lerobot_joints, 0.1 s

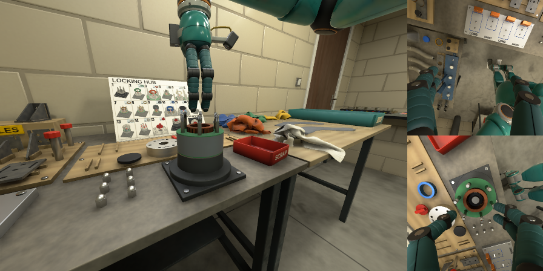R joints 100 81 -59 120 106 -97 -88, 411 -236 1014, 0 0 -100, -88 47 0, 67, tips 0 -43 145, 12 42 147, -12 41 147. L joints 27 135 19 85 -44 113 -72, 339 403 1263, 0 0 -100, 0 -100 0, 126, tips 0 75 145, 12 -74 147, -12 -74 147. Torso joints 434. Base. Head -40 15. Camera 175 -60 1020, 74 -62 -26, -64 -77 0
{"right_j1.pos": 99.8, "right_j2.pos": 81.1, "right_j3.pos": -59.5, "right_j4.pos": 120.5, "right_j5.pos": 105.8, "right_j6.pos": -96.8, "right_j7.pos": -87.5, "right_grip.pos": 53, "right_thumb_x.pos": 0.0, "right_thumb_y.pos": -42.7, "right_thumb_z.pos": 145.5, "right_index_x.pos": 11.5, "right_index_y.pos": 41.5, "right_index_z.pos": 146.5, "right_middle_x.pos": -11.5, "right_middle_y.pos": 41.5, "right_middle_z.pos": 146.6, "left_j1.pos": 27.2, "left_j2.pos": 135.0, "left_j3.pos": 18.8, "left_j4.pos": 85.0, "left_j5.pos": -44.1, "left_j6.pos": 113.4, "left_j7.pos": -72.0, "left_grip.pos": 100, "left_thumb_x.pos": 0.0, "left_thumb_y.pos": 75.1, "left_thumb_z.pos": 145.4, "left_index_x.pos": 11.5, "left_index_y.pos": -74.0, "left_index_z.pos": 146.6, "left_middle_x.pos": -11.5, "left_middle_y.pos": -74.0, "left_middle_z.pos": 146.5, "t1.pos": 434.4, "forward.pos": 0.0, "left.pos": 0.0, "turn_left.pos": 0.0, "pan.pos": -40.0, "tilt.pos": 15.0}

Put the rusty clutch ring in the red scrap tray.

{"right_j1.pos": 98.9, "right_j2.pos": 81.4, "right_j3.pos": -62.8, "right_j4.pos": 121.8, "right_j5.pos": 103.6, "right_j6.pos": -93.3, "right_j7.pos": -87.6, "right_grip.pos": 54, "right_thumb_x.pos": 0.0, "right_thumb_y.pos": -43.2, "right_thumb_z.pos": 145.5, "right_index_x.pos": 11.5, "right_index_y.pos": 41.2, "right_index_z.pos": 146.5, "right_middle_x.pos": -11.5, "right_middle_y.pos": 41.2, "right_middle_z.pos": 146.6, "left_j1.pos": 27.0, "left_j2.pos": 135.0, "left_j3.pos": 18.8, "left_j4.pos": 85.1, "left_j5.pos": -44.1, "left_j6.pos": 113.3, "left_j7.pos": -72.0, "left_grip.pos": 100, "left_thumb_x.pos": 0.0, "left_thumb_y.pos": 75.1, "left_thumb_z.pos": 145.4, "left_index_x.pos": 11.5, "left_index_y.pos": -74.0, "left_index_z.pos": 146.6, "left_middle_x.pos": -11.5, "left_middle_y.pos": -74.0, "left_middle_z.pos": 146.6, "t1.pos": 434.9, "forward.pos": 0.0, "left.pos": -0.1, "turn_left.pos": 0.0, "pan.pos": -39.9, "tilt.pos": 15.0}
